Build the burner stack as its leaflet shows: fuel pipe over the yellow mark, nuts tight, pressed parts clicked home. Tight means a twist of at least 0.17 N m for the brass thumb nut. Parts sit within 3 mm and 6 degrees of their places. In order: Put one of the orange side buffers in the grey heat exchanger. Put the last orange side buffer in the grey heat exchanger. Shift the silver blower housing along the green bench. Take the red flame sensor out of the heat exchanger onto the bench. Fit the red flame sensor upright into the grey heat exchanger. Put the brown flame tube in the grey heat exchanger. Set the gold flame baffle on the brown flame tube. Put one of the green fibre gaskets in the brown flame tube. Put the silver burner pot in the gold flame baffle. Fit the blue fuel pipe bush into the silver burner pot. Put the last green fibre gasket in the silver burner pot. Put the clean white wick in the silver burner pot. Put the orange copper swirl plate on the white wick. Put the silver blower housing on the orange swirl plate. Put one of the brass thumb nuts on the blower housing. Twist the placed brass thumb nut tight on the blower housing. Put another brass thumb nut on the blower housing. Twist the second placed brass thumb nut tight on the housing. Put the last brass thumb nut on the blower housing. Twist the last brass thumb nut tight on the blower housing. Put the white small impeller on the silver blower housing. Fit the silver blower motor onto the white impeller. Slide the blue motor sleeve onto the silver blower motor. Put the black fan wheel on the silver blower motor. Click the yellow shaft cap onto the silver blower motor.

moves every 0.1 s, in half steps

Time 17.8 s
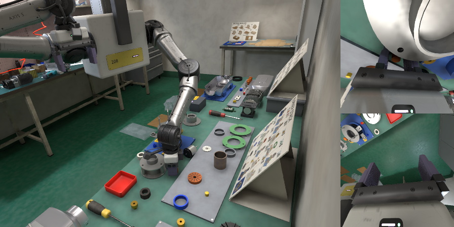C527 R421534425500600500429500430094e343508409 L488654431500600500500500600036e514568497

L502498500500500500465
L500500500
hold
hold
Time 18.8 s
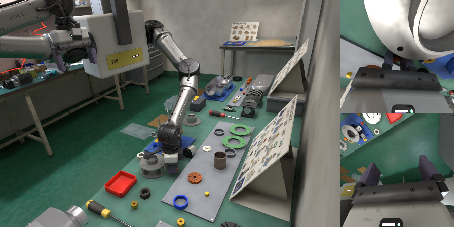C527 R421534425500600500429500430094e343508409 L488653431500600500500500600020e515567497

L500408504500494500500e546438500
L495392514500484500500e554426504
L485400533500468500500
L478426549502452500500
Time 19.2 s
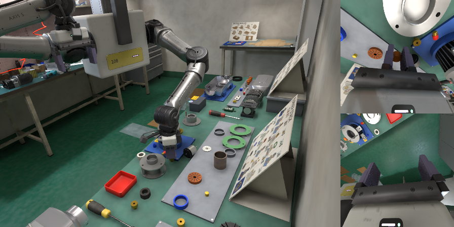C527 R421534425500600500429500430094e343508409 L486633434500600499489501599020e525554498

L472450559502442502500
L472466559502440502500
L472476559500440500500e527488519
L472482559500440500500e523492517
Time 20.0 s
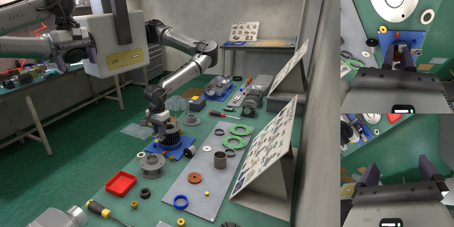C527 R421534425500600500429500430094e343508409 L476622457500600500420501560020e536551506

L489518524500474502500
L494528510
L500522502500498500500
hold
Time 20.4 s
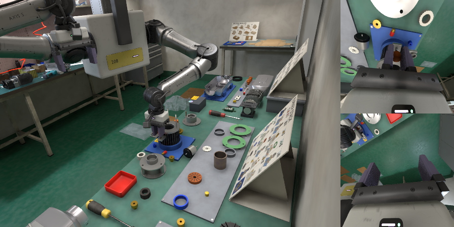C527 R421534425500600500429500430094e343508409 L474626461500600500414500550020e536555508

hold
hold
L500502500
L498506500502500500500
L498510500
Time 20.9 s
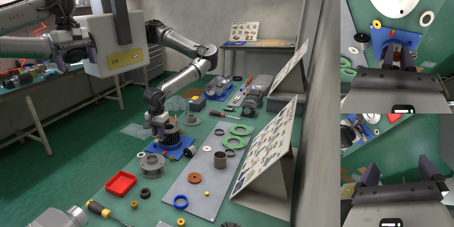C527 R421534425500600500429500430094e343508409 L474627461500600500413500550020e536555508

L500510500
L502512500
L500512500
L500512500
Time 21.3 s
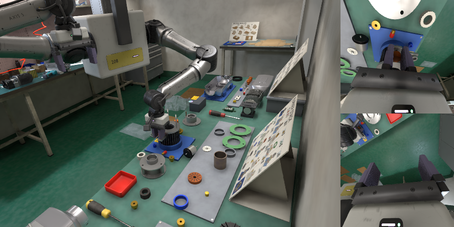C527 R421534425500600500429500430094e343508409 L474629460500600501413500550020e535556508

L500510500
L500512500
L500512500
L500512500
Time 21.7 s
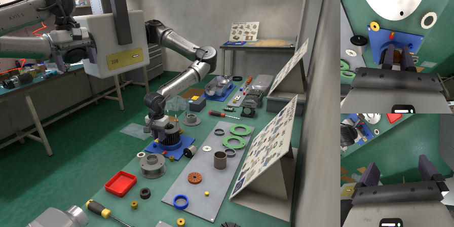C527 R421534425500600500429500430094e343508409 L474631461500600501414500550020e535558508

L500512500
L500514500
L500518500
L500520500
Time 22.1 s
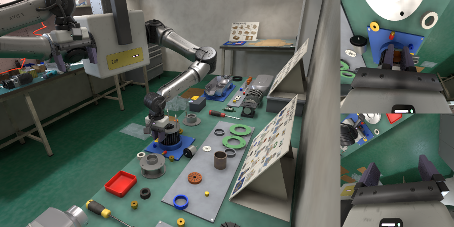C527 R421534425500600500429500430094e343508409 L474632461500600501414500550020e534558508

Le496504498
hold
hold
hold
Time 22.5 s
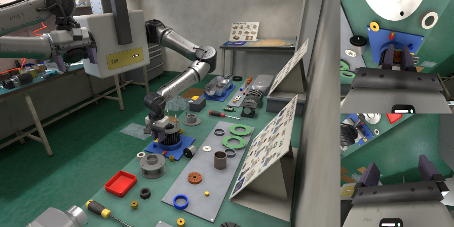C527 R421534425500600500429500430094e343508409 L474632461500600501414500550020e534557507

L500510500
R500502500500500500469 L500504500498500500510
R510520502 L500502500498500500507
R522544505 L500496500
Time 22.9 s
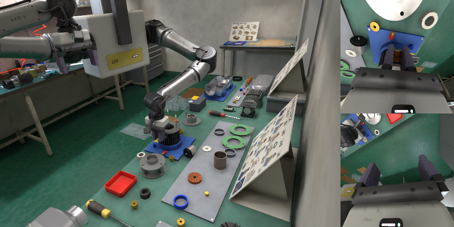C527 R422537425500600500429500430089e343508409 L474632461500600500414500550020e535557507

R534572509500502500500 L500474500
R544594510 L500444500500500500540
R552606512500504500500e555502474 L506408502500498500540
R554610512 L516386509500494500540
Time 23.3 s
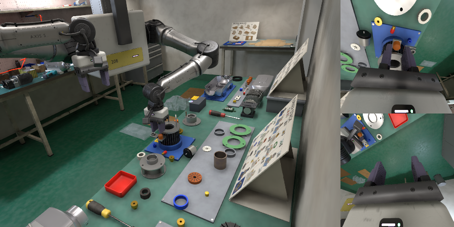C527 R431557427499600500427500432063e352509404 L475618461500600500413500549030e537551508

R556612512 L539386529500484500540
R554614512500502498500 L566404552502474500540e564438562
R557612514500504498500 L589430569502464500540e575448589
R556612512 L601454578500458500540e576464611
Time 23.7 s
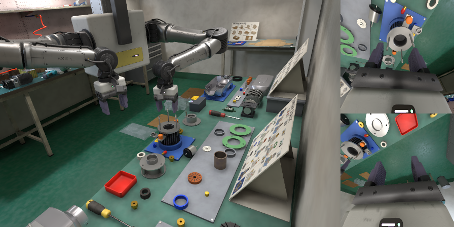C527 R443580430500600500426500433063e368513398 L489600472500600500405500531066e549539519

R554612512500502498500 L607474584500456500533e571474625
R554612512500504498500 L609488586502456500500
R554612512 L611496584502454500500
R554612512500502500500e592556497 L609502584500454500500
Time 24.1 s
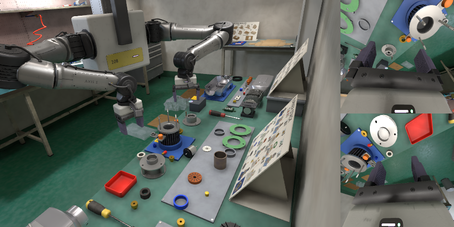C527 R454603432500600501425500434063e386523395 L512597489500600500400500499094e562535546

R552608512500502500500e586556503 L607504584500456500500e521498585
R550602510e576558507 L603504580500458500500e513492636
R544586506498502498500e562556510 L593502567498464502500e502498622
R538570507498502498500e548546510 L578504559500470500500e498498600
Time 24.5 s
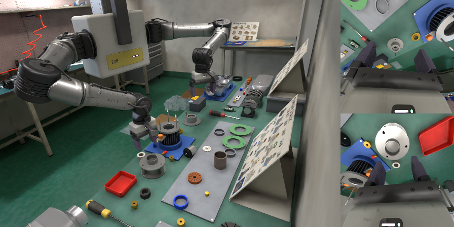C527 R464623435500600500424500435063e403535396 L532598505500600500404500471094e566534574

R524550505 L554502542502478500500
R516534501500502500500 L535502525500484500500
R508516500 L516502511
hold
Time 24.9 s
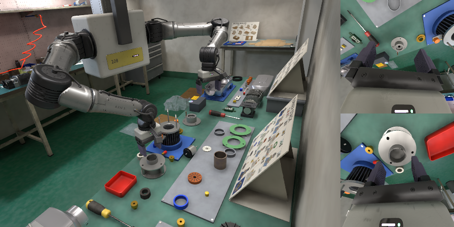C527 R466629435500600500423500436063e408540398 L538598510500600500407500462094e565533585

L500500500
hold
R500504500
R500522500
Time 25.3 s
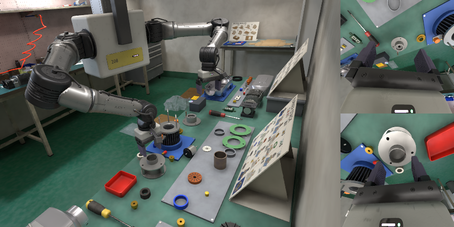C527 R466630435500600500423500436063e408540398 L538598510500600500407500462094e565533585

R500540500
R500546500
R500542502
R500538500
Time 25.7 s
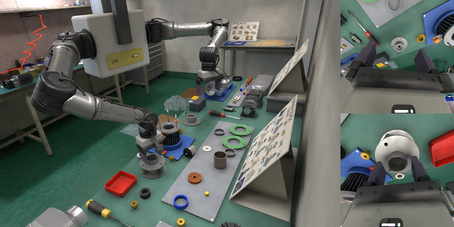C527 R466638435500600500423500436063e409546399 L538598510500600500407500462094e565533585

R500530500e510516506
R500518500e508508504
Re502500500
hold
R500500500500498500460
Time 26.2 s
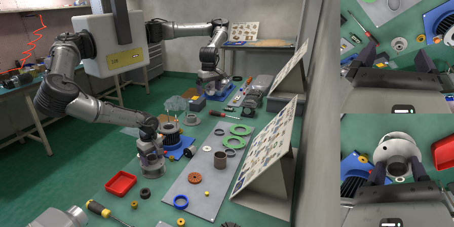C527 R466642435500600500423500436063e410548400 L538598510500600500407500462094e565533585

R500500500500498500460
R500500500500500500460
hold
R500500500500500500460
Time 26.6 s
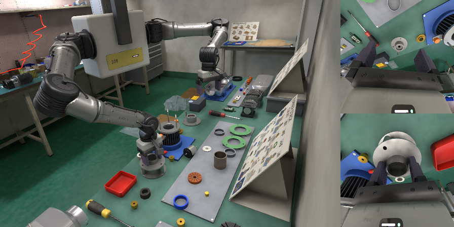C527 R466642435500600500423500436050e410548400 L538598510500600500407500462094e565533585

R500500500500500500460
R500500500500500500490
R500500500500500500490
R500500500500500500490
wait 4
R500480498
R504460492
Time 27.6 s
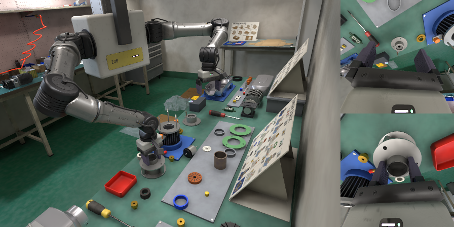C527 R466641435500600500423500436049e410548399 L538598510500600500407500462094e565533585

R517450465
R528458439
R529478431e498478496
R524502443e510494502
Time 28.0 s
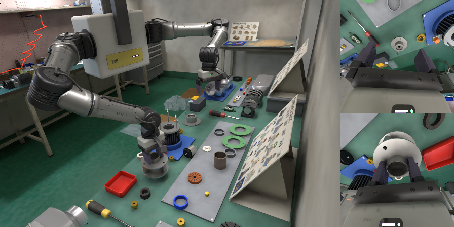C527 R471633425500600500423500436049e408542398 L538598510500600500407500462094e565533585

R515520469e510508504
R506526490e506514504
R500516500e502508502
hold
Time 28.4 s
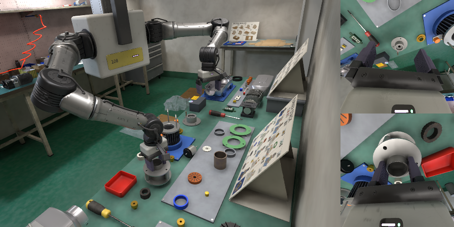C527 R472638421500600500423500436049e410544399 L538598510500600500407500462094e565533585

hold
hold
hold
R500500500
R502504498
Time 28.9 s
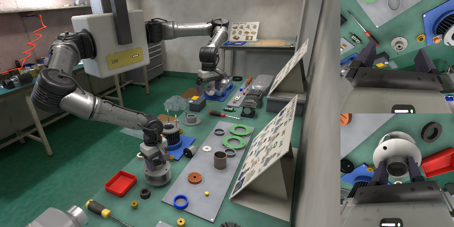C527 R472638421500600500423500436049e410544399 L538598510500600500407500462094e565533585

R502508498
R500508500
R500508500
R500508500
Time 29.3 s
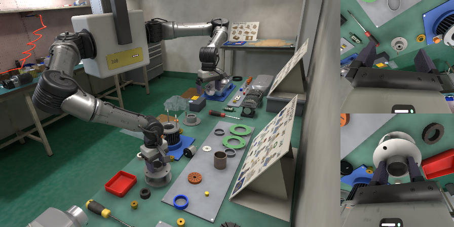C527 R473640421500600500423500436049e410545399 L538598510500600500407500462094e565533585

R502508500
R500508500
R500506498
hold
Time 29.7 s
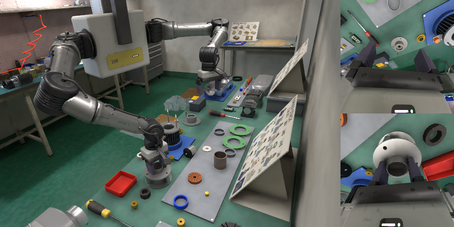C527 R473642421500600500423500436049e411547400 L538598510500600500407500462094e565533585

hold
R500502500498500500510
R500502500498500500505
R500502500500500500500
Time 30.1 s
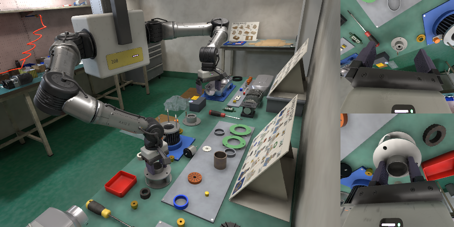C527 R473642421500600500423500436052e411547400 L538598510500600500407500462094e565533585

hold
R500496502
R500474502500502500500
R500448506502508500474
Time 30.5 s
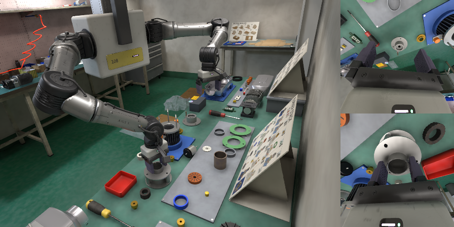C527 R473639421500600500423500437049e410546399 L538598510500600500407500462094e565533585

R499428518506524500500e482460489
R499420534512542502500e484462491
R500434542516552501500e482474493
R500458544516556503500e488490496
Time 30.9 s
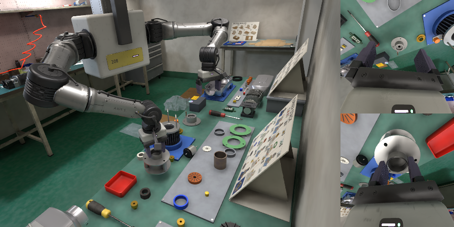C527 R472625428501600509407504462048e407539397 L538598510500600500407500462094e565533585

R500488546516558503500e494510500
R500508548518556501500e494524502
R500524546518556501500e492536504
R500532544516556501500e494540506
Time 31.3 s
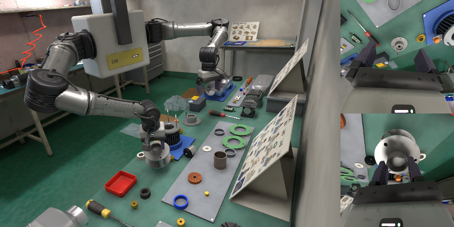C527 R472627438504598520400504503048e405543398 L538598510500600500407500462094e565533585

R500538544516556501500e496542508
R502542544516554501500e494544508
R501540540516552501500e494544510
R501538538514548501500e492542510
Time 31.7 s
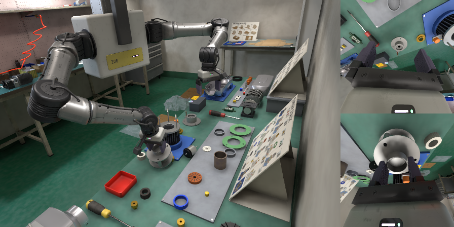C527 R472635446514596526409502541049e404552399 L538598509500600500407500462094e565533585

R499538536514538503500e496540512
R501536532512528504500e502536512
R501536526510520504500
R502500506500500500500
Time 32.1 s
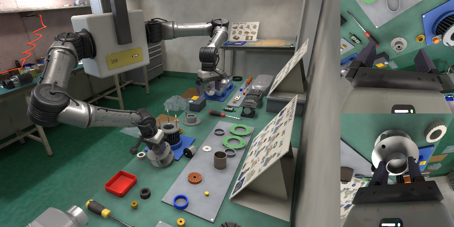C527 R472636448517594528415500553049e402555400 L538598509500600500407500462094e565533584

R502498506
hold
hold
hold
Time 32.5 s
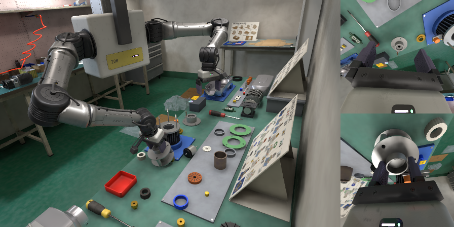C527 R473636449517594528415500553049e402555400 L538598510500600500407500462094e565533585

hold
R498500492
R493498482
R487494474
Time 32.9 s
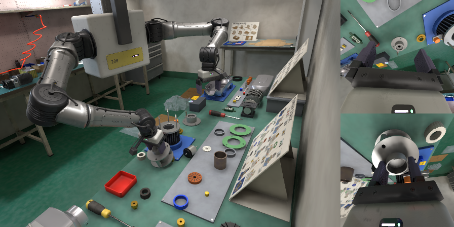C527 R472636447517594528415500553049e401555400 L538598510500600500407500462094e565533585

R487488468498500502500
R495480460496500508500
R504474452492500512500
R510476442487500517500
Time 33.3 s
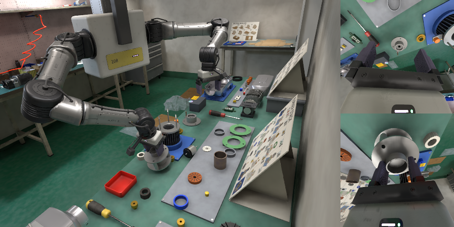C527 R471632439511596524415496553049e399551398 L538598510500600500407500462094e565533585

R512486436485500521500e536470499
R510504434485500523500
R510518438487500521500
R506522450489500514500
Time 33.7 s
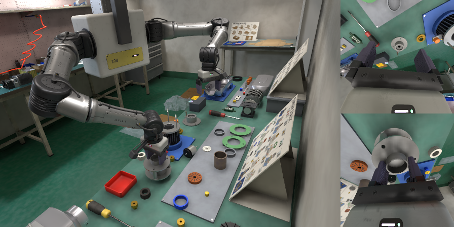C527 R473634425496599515416489554049e406547399 L538598510500600500407500462094e565533585

R503516464490500510500
R501508478
R502502492498500502500
hold
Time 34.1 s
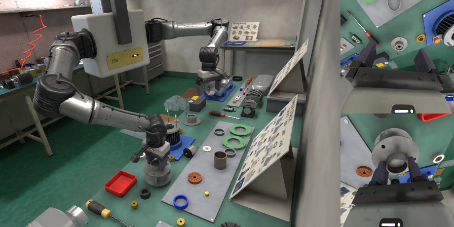C527 R473636422493599511417488554049e409548399 L538598510500600500407500462094e565533585

R500498500
hold
R500502498502500498500
R498506498504500496500
R498508498
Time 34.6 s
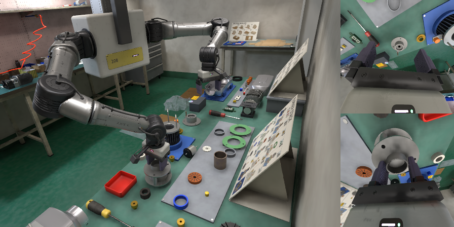C527 R473637422494599513416488554049e408549399 L538598510500600500407500462094e565533585

R500506500
R502506500
R502508500
R500508500
